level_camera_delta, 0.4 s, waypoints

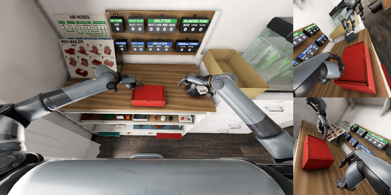R 240 481 419, -24 95 18, -66 -30 69, 20, tips 17 21 124, 26 72 125, 6 43 75, -13 41 67. L -89 506 425, 12 99 6, -84 14 -52, 0, tips 35 -77 95, 30 -111 120, 6 -40 65, -13 -38 60. Base. Head 0 55. Camera 1424, 0 82 57, 100 0 0

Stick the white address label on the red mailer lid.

R536498472507527511480t501518496i498481496m500500497r500500497 L487507531502534497500t500500500i500500500m500500500r500500500 B500500500
